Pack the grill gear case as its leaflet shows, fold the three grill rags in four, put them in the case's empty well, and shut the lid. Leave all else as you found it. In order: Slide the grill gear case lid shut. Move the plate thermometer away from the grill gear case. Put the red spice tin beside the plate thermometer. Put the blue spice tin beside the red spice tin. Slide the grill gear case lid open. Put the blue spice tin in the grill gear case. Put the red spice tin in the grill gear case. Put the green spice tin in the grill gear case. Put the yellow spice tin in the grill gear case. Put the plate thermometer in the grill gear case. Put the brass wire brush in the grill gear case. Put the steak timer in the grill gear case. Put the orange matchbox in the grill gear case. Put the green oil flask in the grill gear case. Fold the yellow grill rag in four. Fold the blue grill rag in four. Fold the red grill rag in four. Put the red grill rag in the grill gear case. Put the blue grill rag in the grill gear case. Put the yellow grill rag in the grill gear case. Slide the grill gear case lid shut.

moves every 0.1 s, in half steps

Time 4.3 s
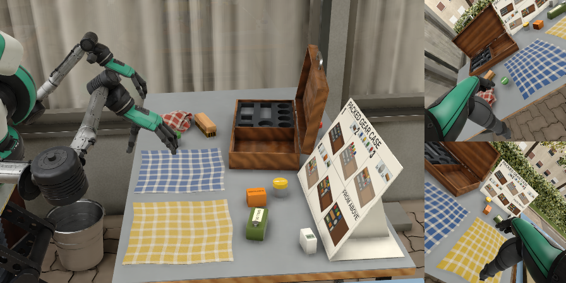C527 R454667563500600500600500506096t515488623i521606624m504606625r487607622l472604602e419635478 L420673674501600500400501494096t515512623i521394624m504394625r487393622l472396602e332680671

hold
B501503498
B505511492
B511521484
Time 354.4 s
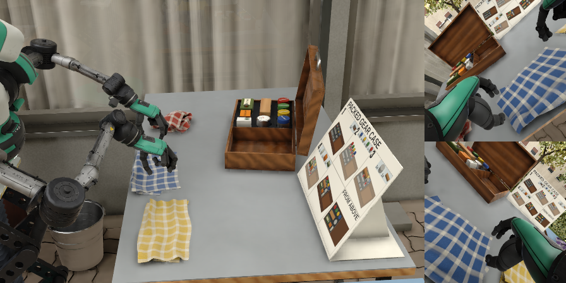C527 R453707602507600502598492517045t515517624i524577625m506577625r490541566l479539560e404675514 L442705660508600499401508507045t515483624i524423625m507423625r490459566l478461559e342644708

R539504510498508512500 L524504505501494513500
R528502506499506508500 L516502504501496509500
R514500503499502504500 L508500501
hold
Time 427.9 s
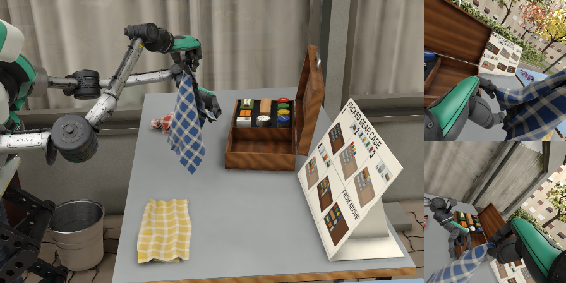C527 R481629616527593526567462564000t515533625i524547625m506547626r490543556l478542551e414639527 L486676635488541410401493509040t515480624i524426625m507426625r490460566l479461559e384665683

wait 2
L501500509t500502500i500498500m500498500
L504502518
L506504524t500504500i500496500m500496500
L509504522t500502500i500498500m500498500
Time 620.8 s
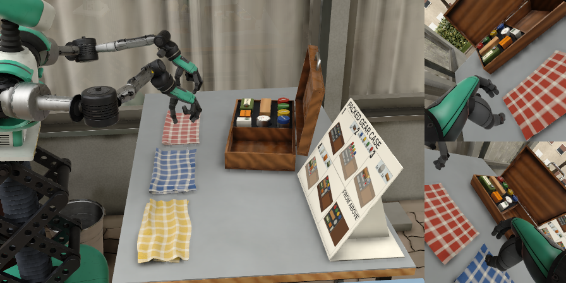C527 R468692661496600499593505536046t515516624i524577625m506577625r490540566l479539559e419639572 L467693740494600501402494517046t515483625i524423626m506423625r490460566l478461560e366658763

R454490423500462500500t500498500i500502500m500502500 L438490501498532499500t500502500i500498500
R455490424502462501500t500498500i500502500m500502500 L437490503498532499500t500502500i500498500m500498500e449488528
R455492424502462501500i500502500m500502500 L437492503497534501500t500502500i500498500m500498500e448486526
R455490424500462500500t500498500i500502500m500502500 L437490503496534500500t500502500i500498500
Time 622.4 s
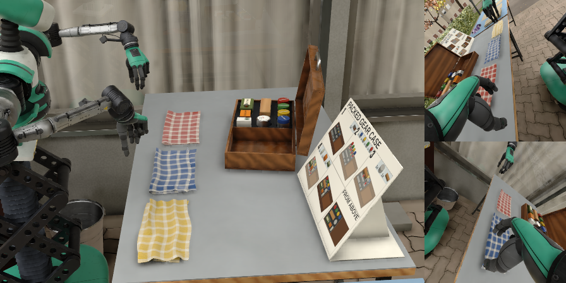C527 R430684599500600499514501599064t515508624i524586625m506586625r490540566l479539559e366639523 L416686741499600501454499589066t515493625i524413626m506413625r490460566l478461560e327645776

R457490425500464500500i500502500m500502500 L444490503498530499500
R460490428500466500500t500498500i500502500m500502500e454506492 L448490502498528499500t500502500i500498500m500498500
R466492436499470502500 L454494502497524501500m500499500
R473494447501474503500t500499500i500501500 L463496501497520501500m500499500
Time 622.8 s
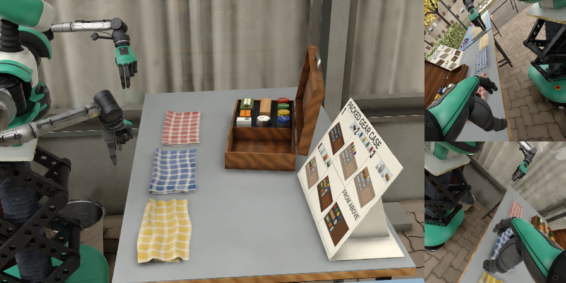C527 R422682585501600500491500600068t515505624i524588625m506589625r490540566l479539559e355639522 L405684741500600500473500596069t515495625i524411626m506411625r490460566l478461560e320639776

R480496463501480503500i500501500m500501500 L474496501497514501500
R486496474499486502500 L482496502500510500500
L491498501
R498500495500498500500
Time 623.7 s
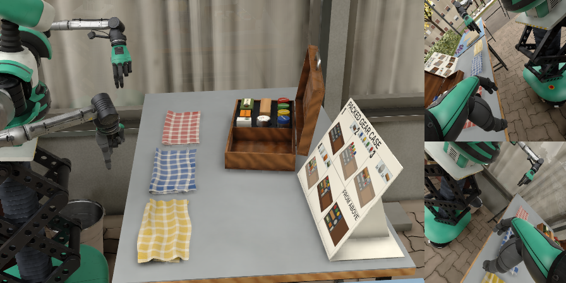C527 R419682579501600500480500598070t515505625i524589625m506589625r490540566l479539559e353639521 L402684741500600500480500598070t515495625i524411626m506411625r490460566l478461560e319637776

B520488489
B528483485
B534479481
B538476479
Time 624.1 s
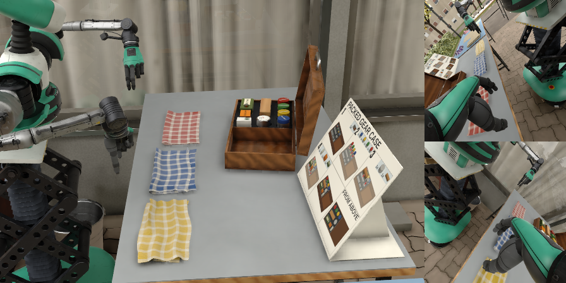C527 R428682571501600500484500599070t515505625i524589625m506589625r490540566l479539559e359639516 L417684734500600500484500599070t515495625i524411626m506411625r490460566l478461560e335637772

B541475477
B543474476
B542474477
B540476478
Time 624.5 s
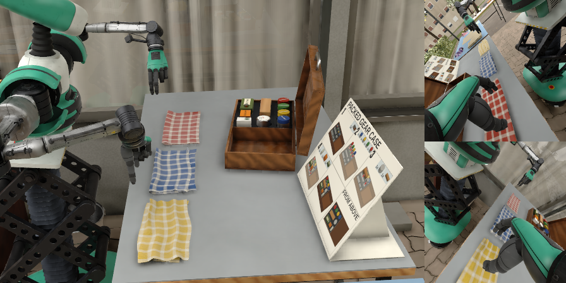C527 R441682558500600500491500600070t515505625i524589625m506589625r490540566l479539559e369639507 L442684721500600500491500600070t515495625i524411626m506411625r490460566l478461560e362637764

B536479480
B530482483
B522486488
B514491492
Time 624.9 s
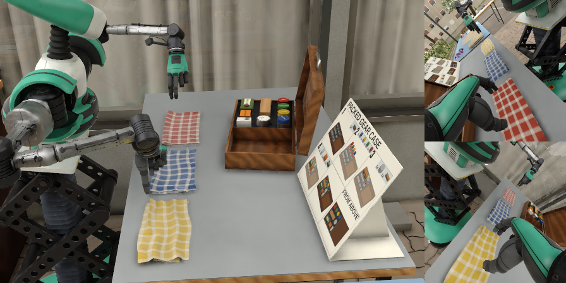C527 R451682547500600500496500600070t515505625i524589625m506589625r490540566l479539559e376639500 L459684710499600500496500600070t515495625i524411626m506411625r490460566l478461560e382637757

R495496502
hold
hold
hold
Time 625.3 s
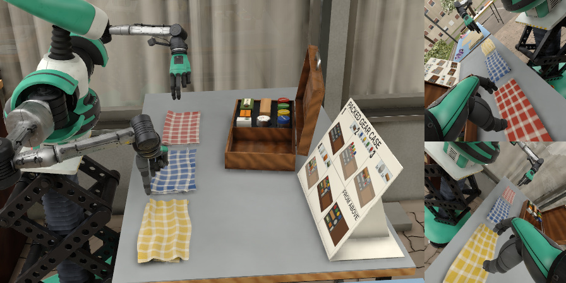C527 R451682546501600500496500600070t515505625i524589625m506589625r490540566l479539559e377639499 L460684709500600500496500600070t515495625i524411626m506411625r490460566l478461560e384637756

hold
hold
hold
hold
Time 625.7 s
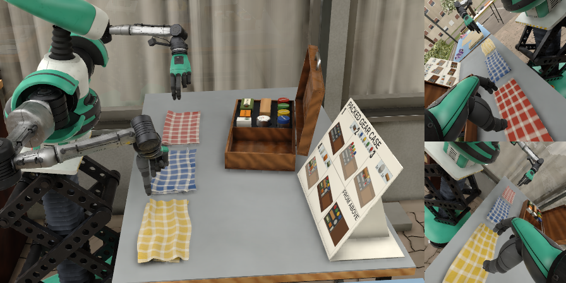C527 R452682545500600500496500600070t515505625i524589625m506589625r490540566l479539559e377639499 L461684708500600500496500600070t515495625i524411626m506411625r490460566l478461560e384637756

L499512502
L500528500
L502544501500502500500
L502556501
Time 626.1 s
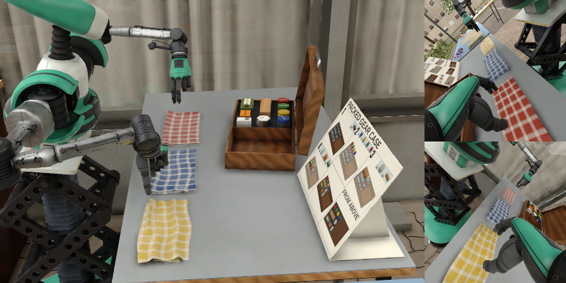C527 R451682546500600500496500600070t515505625i524589625m506589625r490540566l479539559e377639499 L461689708500600500497500600070t515495625i524411626m506411625r490460566l478461560e384637756

L502568501498502499500
L502574501498502499500
L501570503
L502560501500502500500
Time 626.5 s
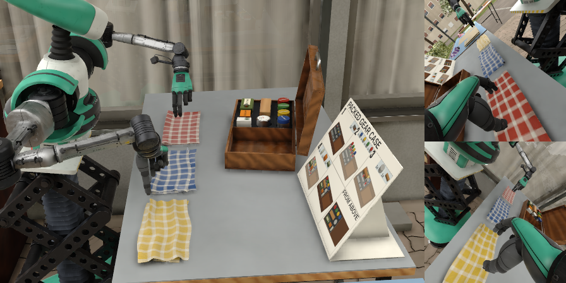C527 R451682546500600500496500600070t515505625i524589625m506589625r490540566l479539559e377639499 L461703709500600499498501600070t515495625i524411626m506411625r490460566l478461560e386641756

L502546501
L500536500
L500532500
L500530500
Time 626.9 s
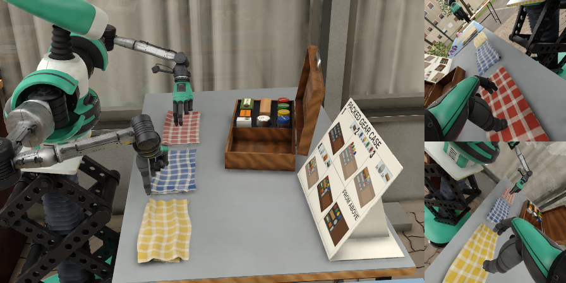C527 R451682546500600500496500600070t515505625i524589625m506589625r490540566l479539559e377639499 L462712709500600499499501600070t515495625i524411626m506411625r490460566l478461560e388644755

L500528500
L500522500
L498514499
hold
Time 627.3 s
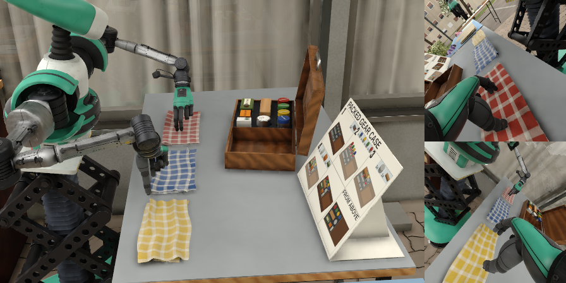C527 R452682546500600500496500600070t515505625i524589625m506589625r490540566l479539559e377639499 L462717709500600499499501600070t515495625i524411626m506411625r490460566l478461560e389645755

hold
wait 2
L500502500
L500506500
L500506500
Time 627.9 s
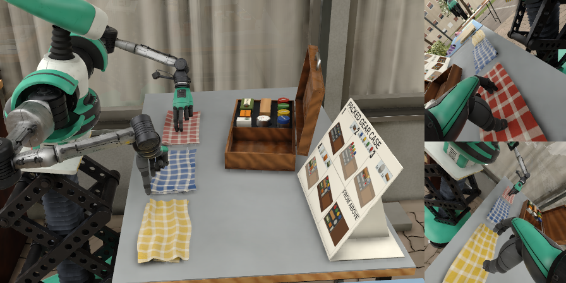C527 R451682546500600500496500600070t515505625i524589625m506589625r490540566l479539559e377639499 L461717709500600499499501600070t515495625i524411626m506411625r490460566l478461560e389645755

L500506500
L500506500
L500506500
L500506500t501500500
hold
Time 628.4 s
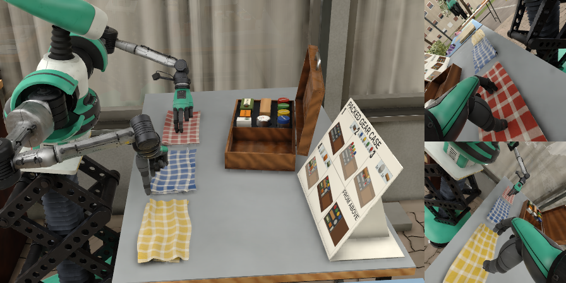C527 R451682546501600500496500600070t515505625i524589625m506589625r490540566l479539559e377639499 L462718709500600499499501600070t515496625i524411626m507411625r490460566l478461560e389646755

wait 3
Lt500496500i500504500m500505500
hold
Li500504500
Lt500495500i500504500m500505500
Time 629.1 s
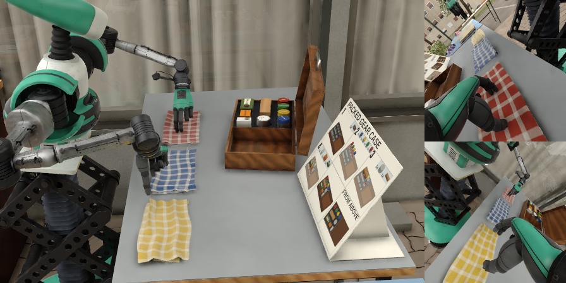C527 R451682546500600500496500600070t515505625i524589625m506589625r490540566l479539559e377639499 L462718709500600499499501600066t515495624i524414626m507415625r490460566l478461560e389646755

L499504502i500504500m500505500
Li500505500m500505500
Lt501495500i500505500m500505500
Li500505500m500505500
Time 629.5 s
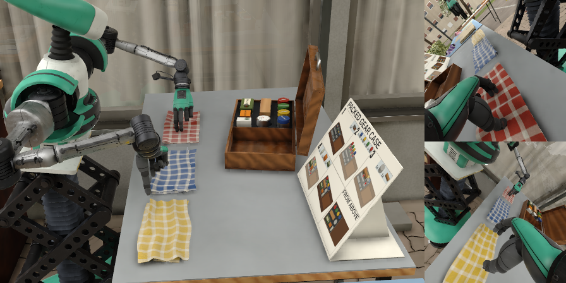C527 R451682546500600500496500600070t515505625i524589625m506589625r490540566l479539559e377639499 L462718709500600499499501600058t515493624i524419626m507421625r490460566l478461560e389646755

Lt500495500i500505500m500505500
Lt500495500i500505500m500505500
L500506500t500494500i500505500m500505500
Li500505500m500505500
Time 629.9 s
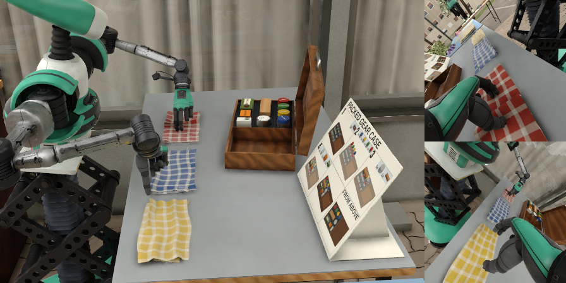C527 R451682546501600500496500600070t515505625i524589625m506589625r490540566l479539559e377639499 L462718709500600499499501600050t514490624i524424626m507426625r490460566l478461560e389646755

Lt501494500i500506500m500505500
L499504502t501494500i500506500m500505500
Li500506500m500505500
Lt500494500i500506500m500505500
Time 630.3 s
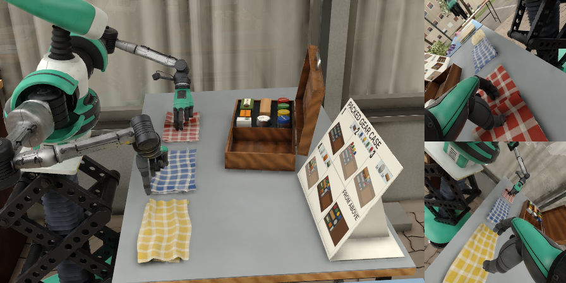C527 R451682546500600500496500600070t515505625i524589625m506589625r490540566l479539559e377639499 L462718709500600499499501600040t515486624i524430626m507432625r490460566l478461560e389646755

Lt500494500i500506500m500505500
Li500506500m500505500
Lt500494500i500506500m500505500
L499506502t500494500i500507500m500505500
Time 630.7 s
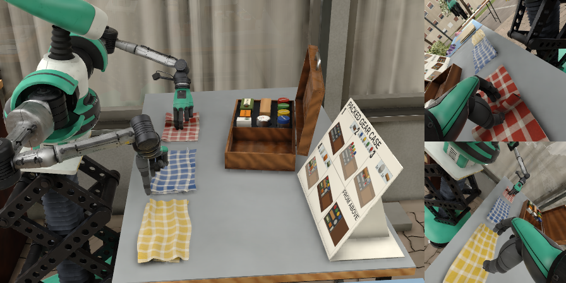C527 R451682546500600500496500600070t515505625i524589625m506589625r490540566l479539559e377639499 L462718709500600499499501600030t514481624i524437626m507437625r490460566l478461560e389646755

Lt500494500i500507500m500505500
Lt501494500i500507499m500505500
L499506502t501494500i500508499m500505500
Lt501493500i500507500m500505500
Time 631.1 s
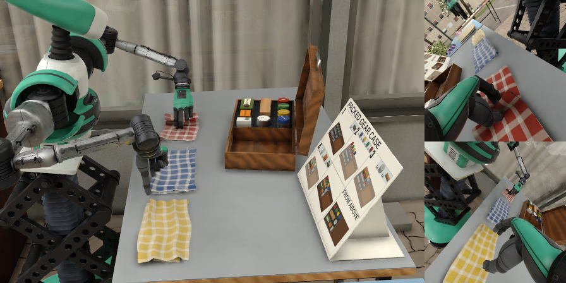C527 R451682546500600500496500600070t515505625i524589625m506589625r490540566l479539559e377639499 L462718709500600499499501600018t514477625i524445626m507443626r490460566l478461560e389646755

Lt501493500i499506500m500506500
L500504500t500492499i499506499m500506499
Lt500492499i499507498m500506499
Lt500492500m500506500
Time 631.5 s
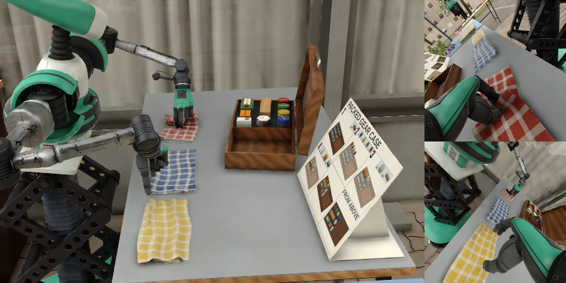C527 R451682546500600500496500600070t515505625i524589625m506589625r490540566l479539559e377639499 L462718709500600499499501600006t515471625i524452625m507449625r490460566l478461560e389646755

Lt500493500m499505500
L498504499t501497500i500499501m499501500
Lt501491498i499502500m499504498r500500499l501500499
Lt501486496i499505498m499506497r500500497l501500497
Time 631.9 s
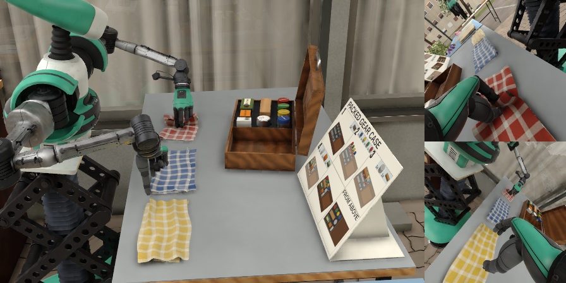C527 R451682546500600500496500600070t515505625i524589625m506589625r490540566l479539559e377639499 L462718709500600499499501600002t515469625i523453625m506451626r490460566l479461559e389646755

hold
Lr500500497
Lr500500497l501499497
hold
Lr500500497
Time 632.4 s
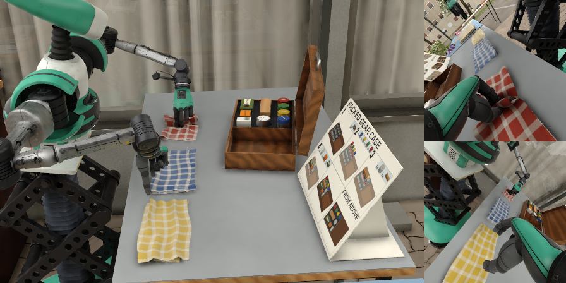C527 R451682546500600500496500600070t515505625i524589625m506589625r490540566l479539559e377639499 L462718709500600499499501600000t515468625i524454624m506452625r490460561l479460555e389646755

Lr500500497l500500498
Ll500500498
L500498500t502484496i497505498m500507497r500499497
L500492500t502483495i497506498m500508496l500499498
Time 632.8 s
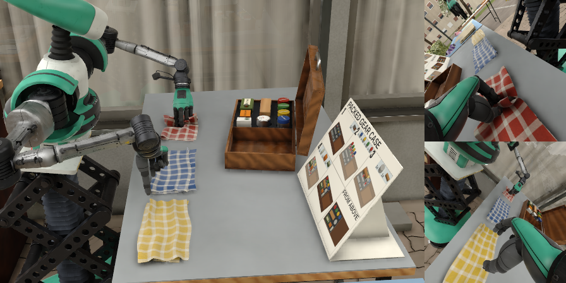C527 R451682546500600500496500600070t515505625i524589625m506589625r490540566l479539559e377639499 L462718709500600499499501600000t515467625i524453624m506452626r490459558l479460552e389646755

L500488500t502483494
L500484500t502482494m499508496r499499499
L500480500l500499499
L500478500r499499499
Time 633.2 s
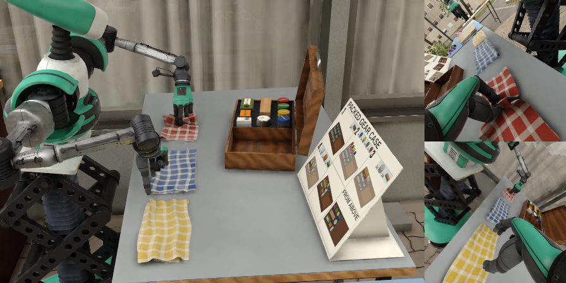C527 R451682546500600500496500600070t515505625i524589625m506589625r490540566l479539559e377639499 L462714709500600499499501600000t515467625i524454624m507452626r490458557l478459551e388645755

L500472500r500498499
L500464500
L500456500
L498454499
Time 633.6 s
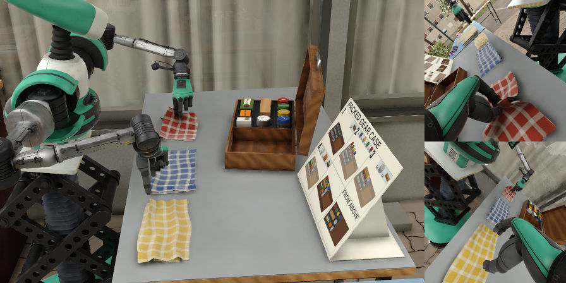C527 R451682546500600500496500600070t515505625i524589625m506589625r490540566l479539559e377639499 L462707709500600499499501600000t515467625i524454624m507452626r490457556l478458551e387642756

L500452500
L500452500
L500454500
L500454500
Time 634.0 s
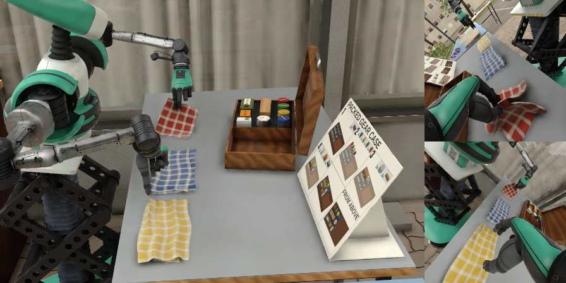C527 R451682546500600500496500600070t515505625i524589625m506589625r490540566l479539559e377639499 L462697709500600499499501600000t515467625i524454624m507452626r490457556l478458551e386640756

L500454500
L500452500
L500452500
L500454500
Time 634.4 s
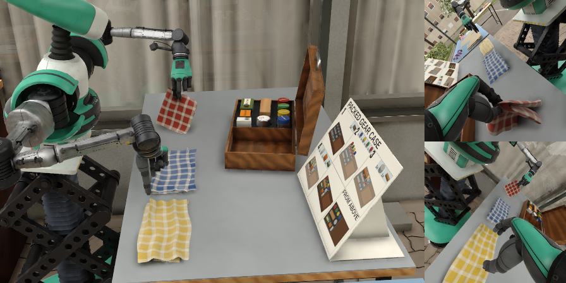C527 R451682546500600500496500600070t515505625i524589625m506589625r490540566l479539559e377639499 L462687709500600499499501600000t515467625i524454624m507452626r490457556l478458551e385638756

L500458500
L500466500
L500476500
hold
